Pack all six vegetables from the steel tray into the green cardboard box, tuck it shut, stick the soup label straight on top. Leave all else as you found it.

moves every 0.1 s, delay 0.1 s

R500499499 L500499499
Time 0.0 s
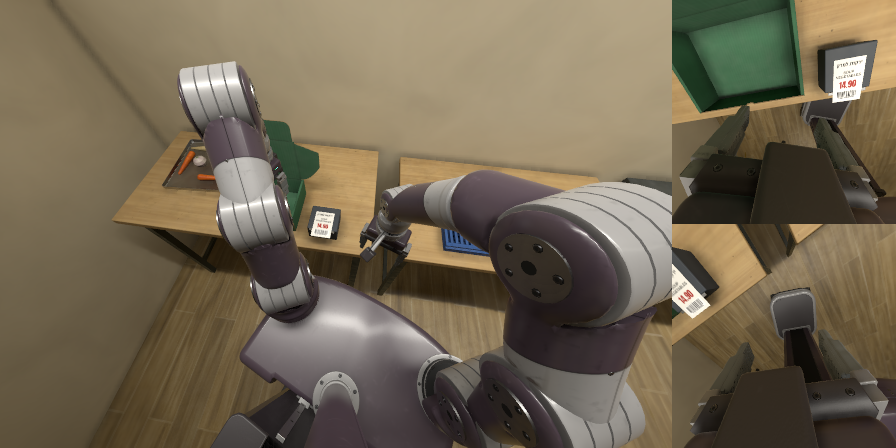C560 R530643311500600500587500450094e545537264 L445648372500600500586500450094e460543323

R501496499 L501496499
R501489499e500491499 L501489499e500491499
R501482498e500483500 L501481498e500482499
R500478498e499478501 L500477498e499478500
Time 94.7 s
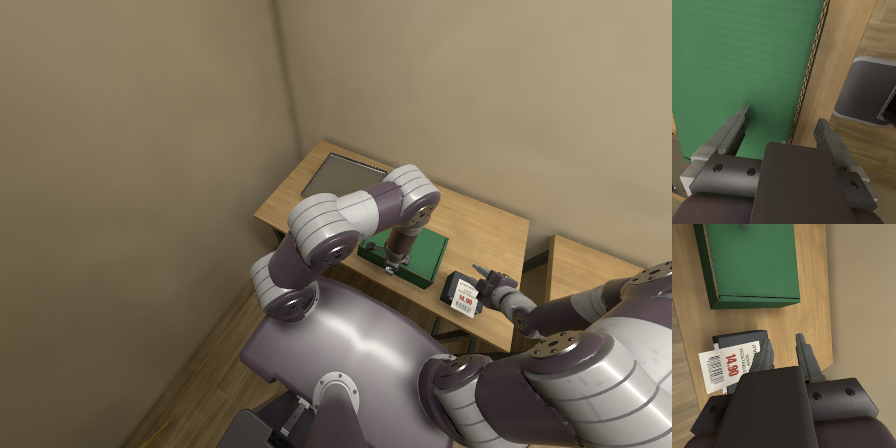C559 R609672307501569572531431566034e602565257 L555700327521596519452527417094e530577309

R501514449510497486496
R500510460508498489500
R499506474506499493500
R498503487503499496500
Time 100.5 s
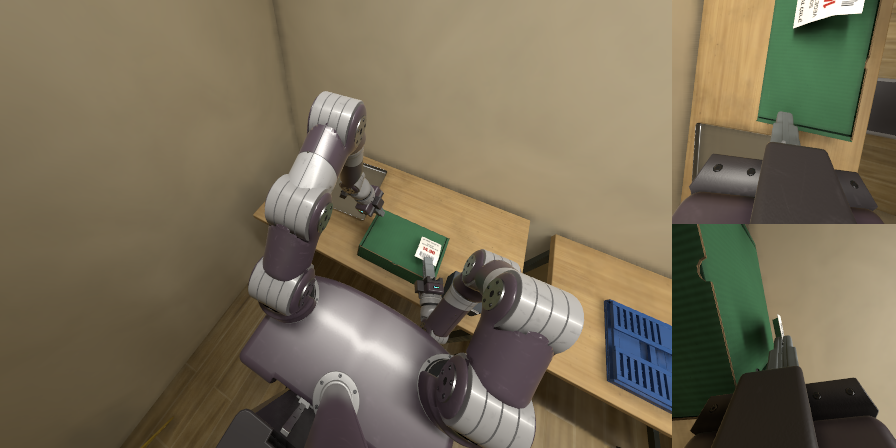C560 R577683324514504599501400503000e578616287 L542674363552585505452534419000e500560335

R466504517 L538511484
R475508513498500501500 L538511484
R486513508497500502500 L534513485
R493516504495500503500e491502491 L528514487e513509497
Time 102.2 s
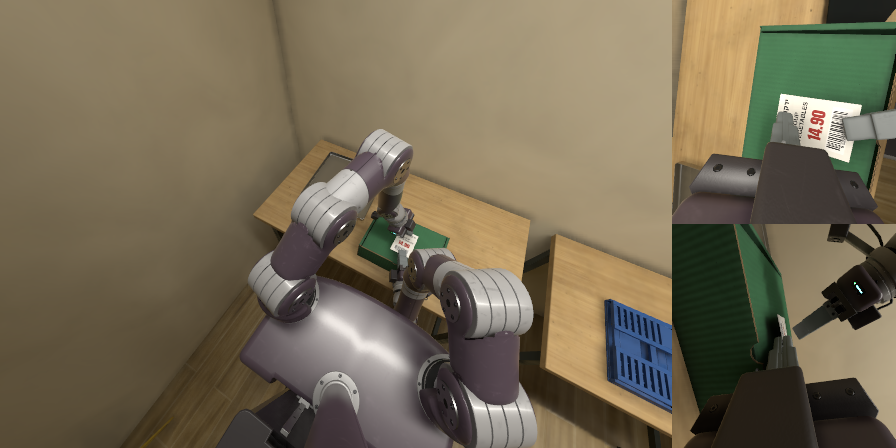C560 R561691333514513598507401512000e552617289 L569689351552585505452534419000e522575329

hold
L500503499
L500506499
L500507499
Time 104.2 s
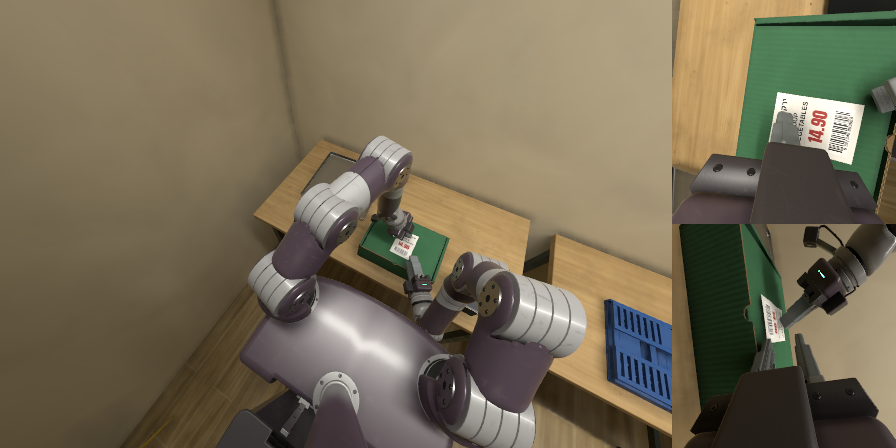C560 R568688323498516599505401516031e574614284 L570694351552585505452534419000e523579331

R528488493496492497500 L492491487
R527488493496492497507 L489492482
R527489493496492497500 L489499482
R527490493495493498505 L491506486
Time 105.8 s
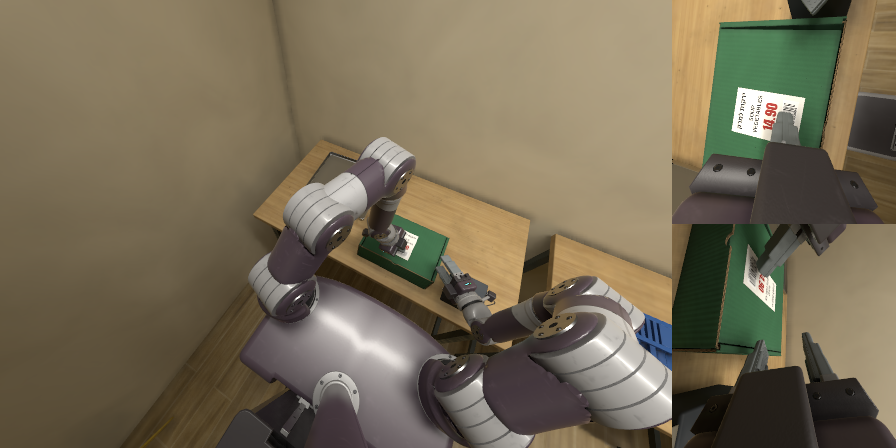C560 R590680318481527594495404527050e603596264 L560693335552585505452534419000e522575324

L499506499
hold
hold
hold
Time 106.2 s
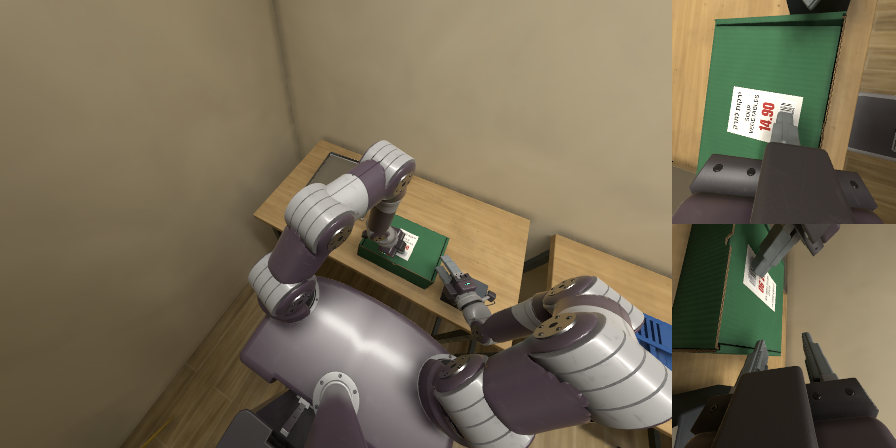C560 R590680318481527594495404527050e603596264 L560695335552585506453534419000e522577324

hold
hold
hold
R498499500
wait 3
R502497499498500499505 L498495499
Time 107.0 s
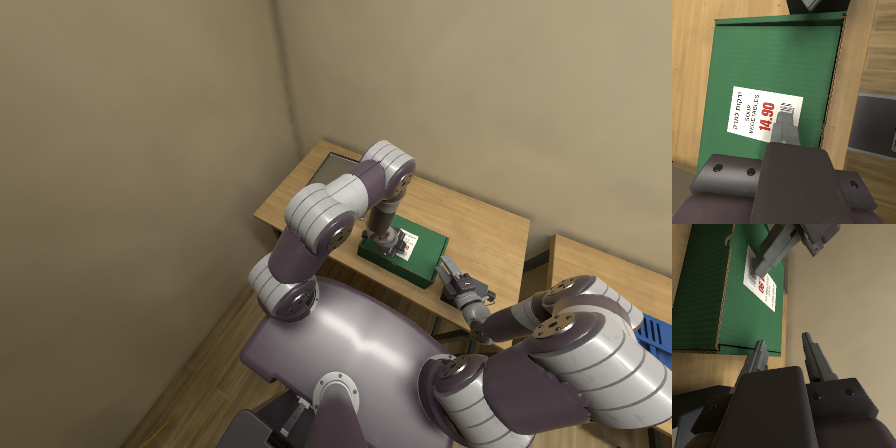C560 R589680318481527594495404527050e603596265 L560695335552585506452534419000e522577324

R505495497497499499510 L497487500500500500510
R507493497497499499500 L493475502500500499509
R507493496497499499512 L485468505500500500526
R511490495495499499500 L473469511500500500500
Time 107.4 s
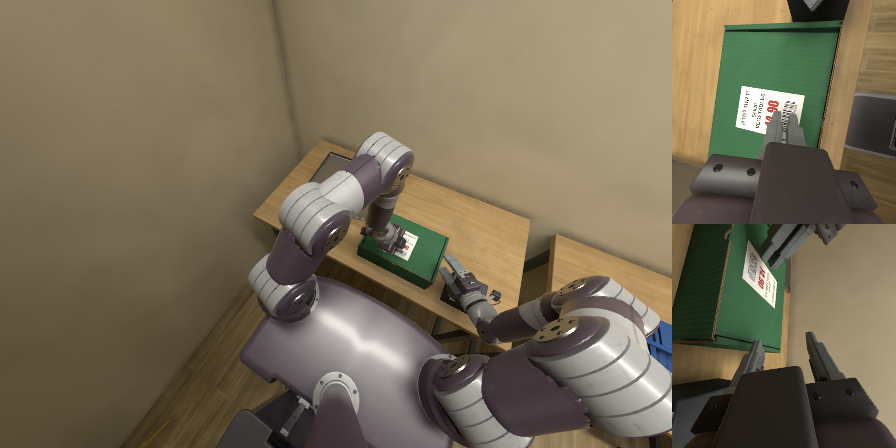C560 R591679317480531593494405530060e603592263 L559689335552585506453534419010e519572323

R515488493493499499512 L463474517500500500540
R517486493492499498500 L458477520500500500526
R516487494493499498505 L456478520500500500536
R512489495494499499500 L457479519
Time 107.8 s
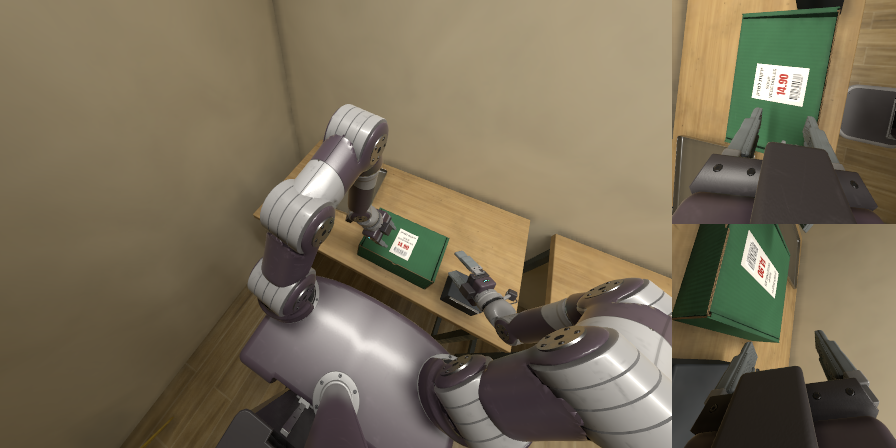C560 R599673315480540589491409539089e604583259 L543677342552585506453535419075e507561326

R509492496496499499505 L460481517500500501509
R507494497497499499500 L470485513
R506495497497500499500 L480490509
R504496498 L490495504
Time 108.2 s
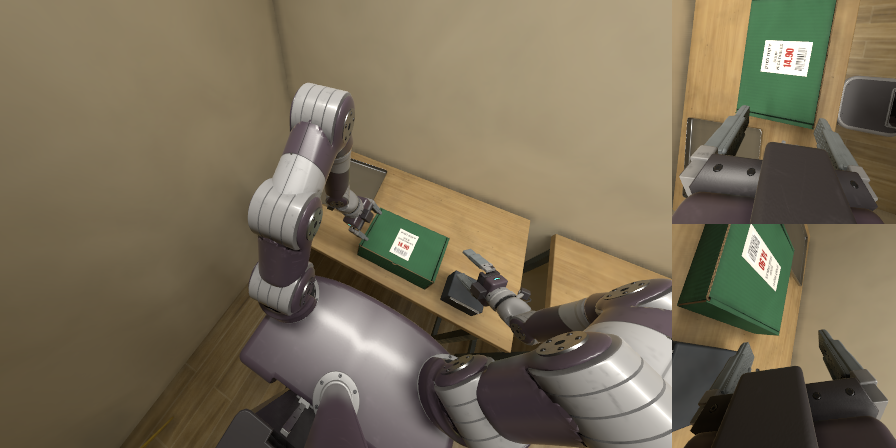C560 R603670313479546586489411545094e604577257 L530670349552585506452535419094e494553329

L496498501
hold
hold
hold
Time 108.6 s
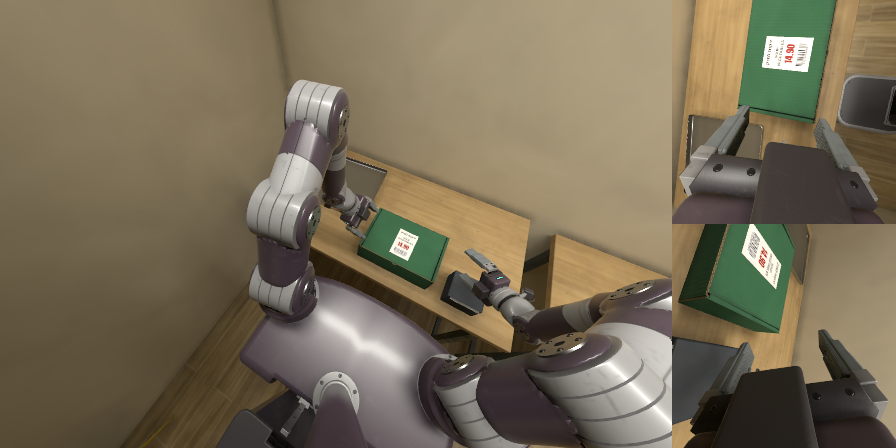C560 R604670313480547586489412546094e604575257 L528669350552585506452534419094e491552330

hold
hold
hold
hold
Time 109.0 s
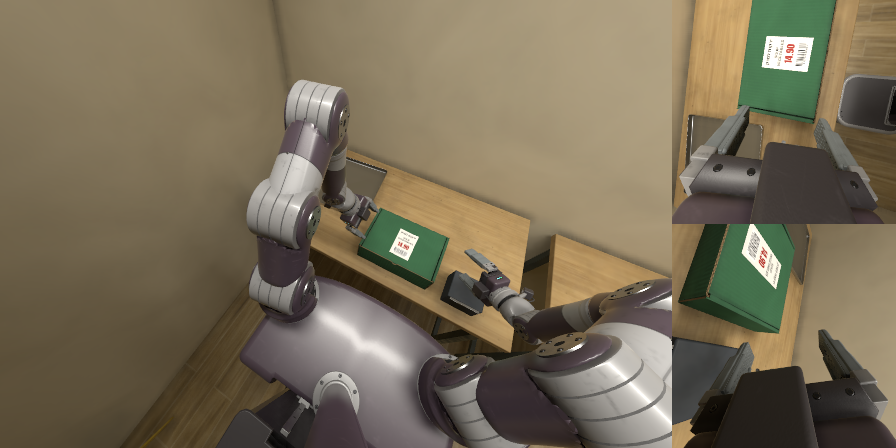C560 R604670313480547586489412546094e604575257 L528669349552585506452534419094e491552330

hold
hold
hold
hold
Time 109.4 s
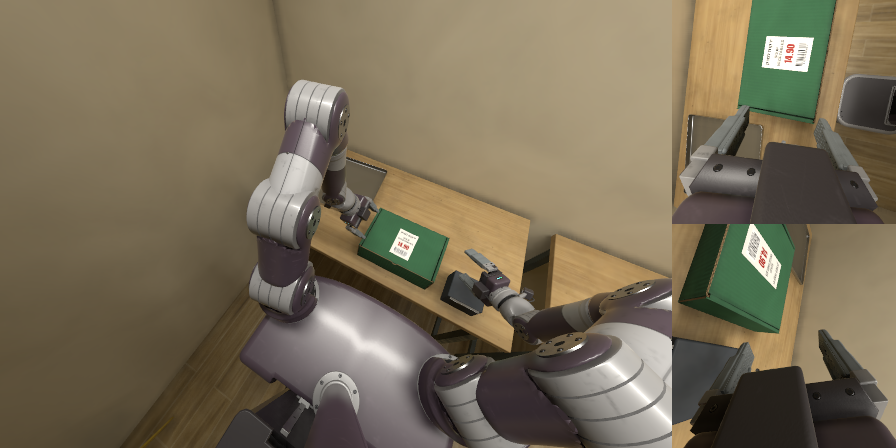C560 R604670313480547586489412546094e604575257 L528669349552585506452534419094e491552330

done
